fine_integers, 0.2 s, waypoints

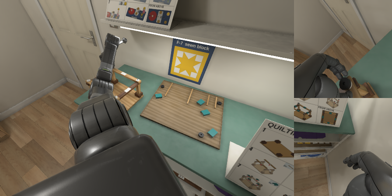R 277 -376 204, -25 4 -97, 95 -16 -26, 96, tips 15 -12 123, 21 106 124, 4 106 125, -13 107 122, -28 104 102. L 155 863 168, 1 0 -100, 35 -93 0, 31, tips 15 -24 125, 24 -70 125, 6 -70 126, -10 -40 62, -21 -39 57. Base. Head 62 46. Camera 28 72 618, 32 61 -72, 88 -47 0
27720,-37561,20414,-22414,-18917,2466,9600,1496,-1205,12306,2111,10566,12424,396,10634,12532,-1254,10669,12162,-2814,10436,10223,15534,86297,16835,-30894,-5665,-100,3133,1467,-2376,12460,2360,-7003,12547,631,-7017,12559,-960,-3982,6174,-2122,-3925,5663,0,0,0,10822,7999

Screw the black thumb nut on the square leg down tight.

27690,-37544,20428,-22413,-18916,2454,9600,1492,-1200,12307,2112,10562,12425,393,10631,12533,-1256,10666,12164,-2816,10434,10224,15514,86340,16906,-29332,-11290,1,3220,1485,-2377,12464,2312,-6991,12541,645,-7036,12556,-960,-3985,6329,-2130,-3933,5853,-2,7,3,10825,7999
